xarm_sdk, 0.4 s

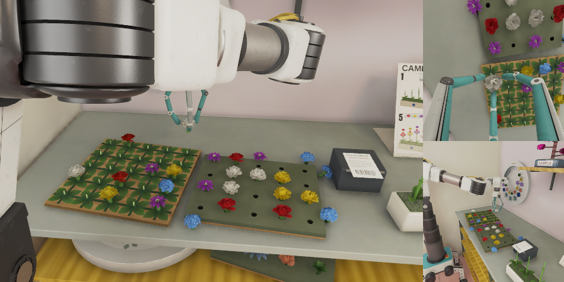R 620 -187 135, -1 0 -100, -72 70 0, 46, tips 0 -29 199, 26 15 199, -26 15 199. Base. Camera -249 -329 604, 85 7 -52, 9 -100 1
arm.set_servo_cartesian([619.9, -186.8, 134.8, 179.9, -0.4, -134.3])
arm.set_gripper_position(225)
arm.move_thumb(0.0, -29.2, 199.3)
arm.move_index(25.7, 15.1, 199.3)
arm.move_middle(-25.7, 14.8, 199.4)
base.move(0.0, 0.0, 0.0)

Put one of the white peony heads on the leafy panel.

arm.set_servo_cartesian([629.5, -179.2, 134.4, 180.0, 0.0, -134.3])
arm.set_gripper_position(212)
arm.move_thumb(0.0, -28.7, 199.6)
arm.move_index(24.5, 14.6, 199.4)
arm.move_middle(-23.4, 13.9, 198.6)
base.move(0.1, 0.1, 0.0)
